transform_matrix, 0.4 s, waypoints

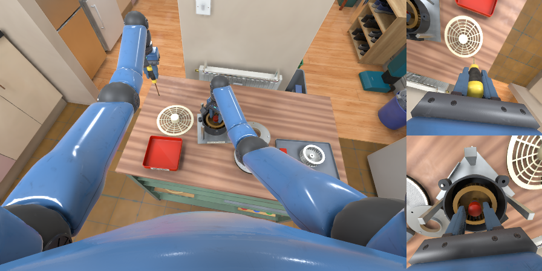R 629 -78 108, -1 0 -100, 61 79 -1, 41. L 738 214 290, 0 0 -100, 1 100 0, 27. Base. Head -1 61. Camera 97 -1 873, 49 -1 -87, -2 -100 0
right matrix: -0.795 0.607 -0.006 0.629 0.607 0.795 -0.002 -0.078 0.003 -0.005 -1.000 0.108; gripper: 0.041
left matrix: -1.000 0.014 0.000 0.738 0.014 1.000 -0.001 0.214 -0.001 -0.001 -1.000 0.290; gripper: 0.027
base: 0.000 0.000 0.000
head: -0.019 1.061

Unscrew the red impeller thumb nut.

right matrix: -0.795 0.607 -0.004 0.629 0.607 0.795 -0.002 -0.078 0.002 -0.004 -1.000 0.100
left matrix: -1.000 0.014 0.001 0.738 0.014 1.000 -0.001 0.214 -0.001 -0.001 -1.000 0.290; gripper: 0.000
